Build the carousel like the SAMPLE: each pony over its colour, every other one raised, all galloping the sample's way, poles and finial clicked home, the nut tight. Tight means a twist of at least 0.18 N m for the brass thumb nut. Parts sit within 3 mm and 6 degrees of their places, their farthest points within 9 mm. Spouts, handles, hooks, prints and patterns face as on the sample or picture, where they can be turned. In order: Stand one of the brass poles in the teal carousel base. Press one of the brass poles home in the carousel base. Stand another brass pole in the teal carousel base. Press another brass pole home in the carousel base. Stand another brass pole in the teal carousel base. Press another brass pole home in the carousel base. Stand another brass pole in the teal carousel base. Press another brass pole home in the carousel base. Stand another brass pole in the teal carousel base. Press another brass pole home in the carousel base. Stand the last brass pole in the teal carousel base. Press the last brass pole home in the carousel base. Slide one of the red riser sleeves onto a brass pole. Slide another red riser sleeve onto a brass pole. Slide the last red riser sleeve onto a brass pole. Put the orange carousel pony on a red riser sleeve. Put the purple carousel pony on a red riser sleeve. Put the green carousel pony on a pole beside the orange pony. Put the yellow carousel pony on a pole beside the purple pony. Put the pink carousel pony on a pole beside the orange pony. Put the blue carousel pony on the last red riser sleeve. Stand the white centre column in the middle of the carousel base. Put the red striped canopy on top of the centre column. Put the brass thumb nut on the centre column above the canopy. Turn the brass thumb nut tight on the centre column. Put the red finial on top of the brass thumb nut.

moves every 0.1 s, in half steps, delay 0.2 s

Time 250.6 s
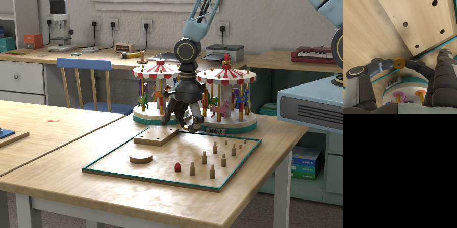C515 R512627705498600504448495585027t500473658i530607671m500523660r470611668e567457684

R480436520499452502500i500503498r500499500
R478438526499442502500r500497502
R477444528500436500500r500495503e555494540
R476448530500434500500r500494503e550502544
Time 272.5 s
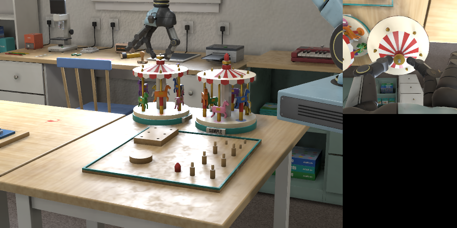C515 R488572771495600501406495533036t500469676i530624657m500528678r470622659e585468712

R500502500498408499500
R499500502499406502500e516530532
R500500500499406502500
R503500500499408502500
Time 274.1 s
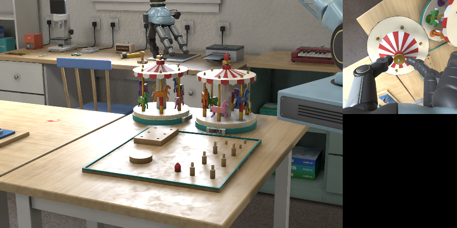C515 R488572770503600497563495422036t500469676i530624657m500528678r470623659e593488730

Rt500505500m500495500
R502500501500496500500t500501500m500498500
Rt500505498i500498502m500492497r500502499
Rt500510497i500494505m500486495r500498502
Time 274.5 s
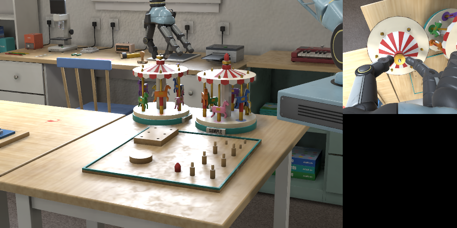C515 R488572771504600497577495437029t500472676i530624657m500525678r470622660e593489730

R501500498500504500500t500512496i500493506m500482493r500493505
R501500498500510500500i500493506r500492506
R500500500500520500500t500512496i500492506r500492506
R500500500500540500500i500492506r500492505
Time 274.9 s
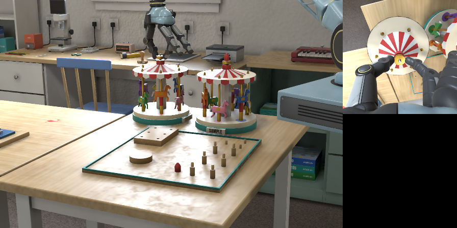C515 R488572771504600497577495437027t500473676i530620661m500523678r470620661e593489730

R500500500500560500500i500492506r500492505
R501498498500578500500i500492505m500483494r500492505e499486492
R500498500500586500500i500495503r500492505
R500500500500592500500r500492505
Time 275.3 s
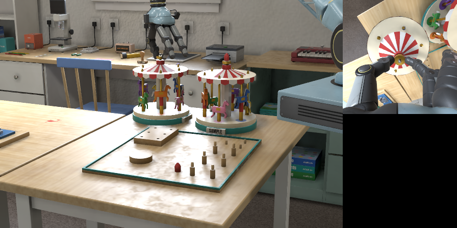C515 R488572771503600497558496419026t500474676i530611668m500523677r470609669e593487729

R498498499500594500500i500496502r500492504
R498500499498594499500
R498500499498592499500i500495503e496480485
R498500499501592498500i500495502r500497501
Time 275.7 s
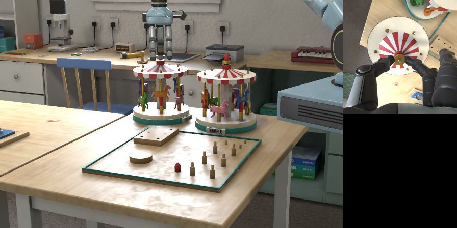C515 R488572771500600496498496400026t500474676i530605671m500523678r470600674e592483726

R500500500501594498500
R498500499500594500500
R498500499500594500500i500496502e494476478
R500500500500594500500
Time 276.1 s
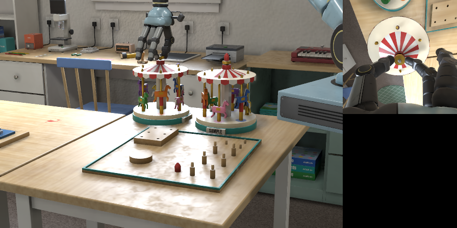C515 R488572770498600496437496423026t500474676i530599675m500523678r470595676e591478722

R500500500500594500500
R498500499500594500500
R499500502501594498500
R499500502501592498500
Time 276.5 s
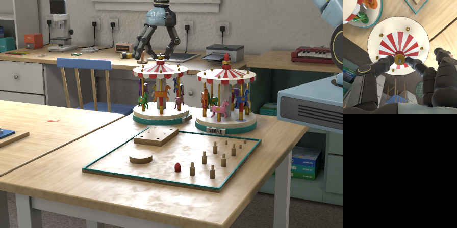C515 R488572770496600498402495478026t500474676i530595676m500523677r470595676e589473717

R500500500501592498500e482482474
R500500500500594500500
R499500502500594500500
R500500500501594498500
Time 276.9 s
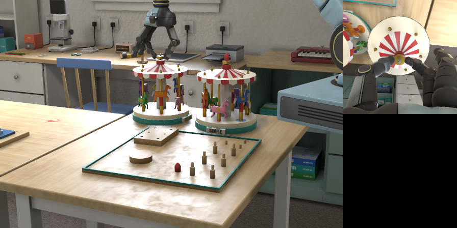C515 R488572770496600502410496543026t500473676i530595676m500523677r470595676e584468711

R500500500501594498500
R500500500501594498500
R500500500501594498500e475496477
R500500500501592498500
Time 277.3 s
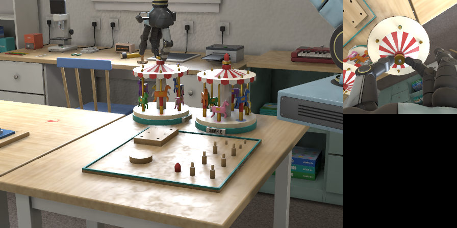C515 R488572771498600504456496590026t500473676i530595677m500523677r470595676e579465705

R502500501502592501500
R500500500503594500500
R502500501501596498500
R502502501500596500500
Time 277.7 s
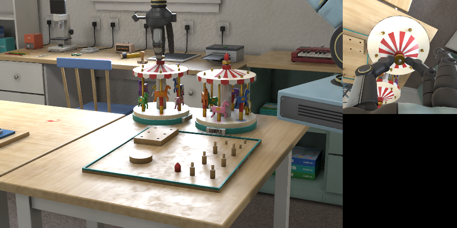C515 R488572771501600504520496598026t500473676i530595677m500523677r470595676e573465700

R502500501500592500500
R500500500501588498500t500511496m500485495e478508486
R500502500501576498500t500505498m500493498
R501500498500562500500t500499500m500499500
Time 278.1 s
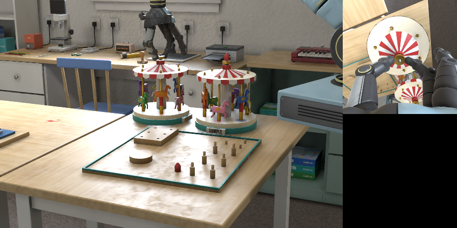C515 R488572771503600503577496564026t500473676i530595677m500523677r470595676e567465696

R500500500500544500500m500501500
R500500500500528500500t500499500
R500500500500508500500m500501500
R501500498500490500500t500498500m500501500
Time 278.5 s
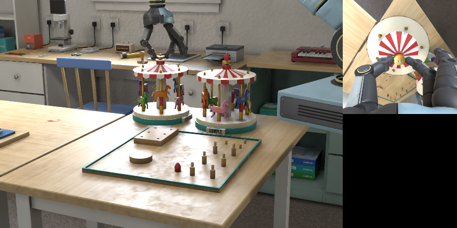C515 R488572771504600501597496523029t500472676i530595677m500524678r470595676e564466694

R500500500500466500500t500497500m500502500
R500500500500444500500
R502500501500426500500t500499500i500502499r500502499
R500500500500412500500i500515491m500501500r500515492
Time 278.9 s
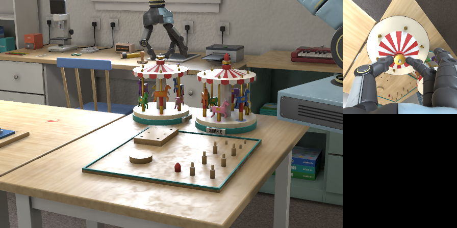C515 R488572770504600502596496528032t500470676i530595677m500526678r470595676e565466694

R500498500500406500500i500517491m500501500r500517491
R500498500499404502500i500516490m500501500r500516490e532496524
R500500500499406502500i500515489m500501500r500515489
R502500501499406502500i500513490r500513490
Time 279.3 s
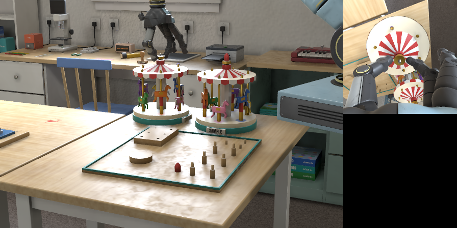C515 R488572771503600504564495576035t500469676i530606671m500527678r470606670e568465696

R501500498500406500500r500509493
R501500498500406500500i500505496r500506496
R500500500499406502500e532504531
R500500500499406502500
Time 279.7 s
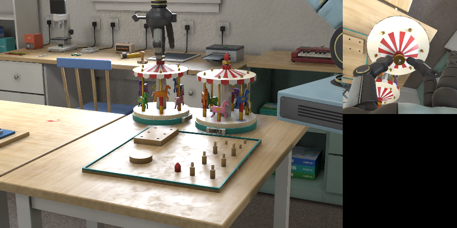C515 R488572771500600505503495600036t500469676i530623658m500528678r470622659e575465701

R502500501499406502500i500502498
R500500500500406500500
R500498500500406500500
R500500500500408500500i500503497e527520534
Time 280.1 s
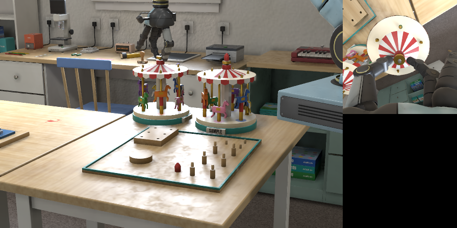C515 R488572771497600504440495580036t500469676i530622659m500528678r470625657e581466707

R500500500499408502500
R502500501497406500500
R502500501499406502500
R500500500500406500500
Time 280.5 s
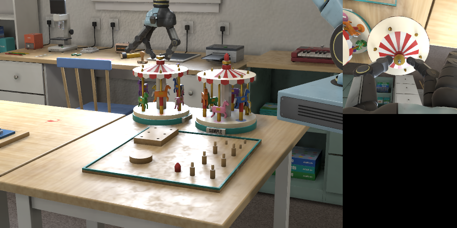C515 R488572770495600501403495526036t500469676i530622659m500528678r470625657e586469713

R500500500500406500500
R500500500500406500500
R500500500500406500500e513530529
R500500500500406500500
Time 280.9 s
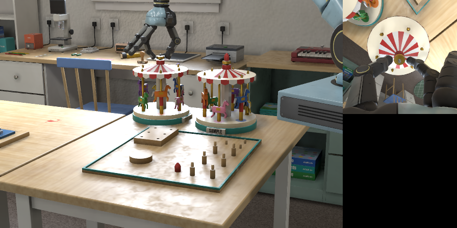C515 R488572770496600498409495460036t500469676i530622659m500528678r470625657e590474719

R500500500499406502500
R498500499499406502500
R500500500500408500500
R500502500500408500500
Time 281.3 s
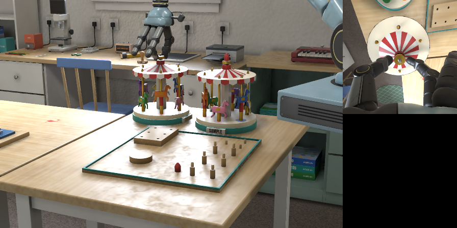C515 R488572770498600496454495411036t500469676i530622659m500528678r470625657e592480724

R500500500500408500500e501528518
R500498500500408500500
R500500500500410500500
R498500499500418500500
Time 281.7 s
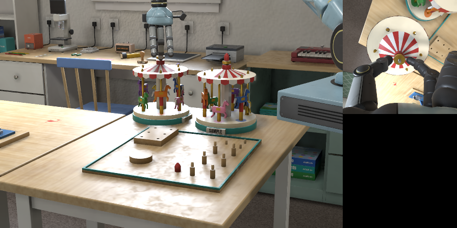C515 R488572770501600495518495402036t500469676i530622659m500528678r470625657e593485728

R501500498500432500500
R500500500500450500500t500503500i500503497m500497500
R500500500500468500500t500505500m500495500e504512508
R500500500500482500500m500495500
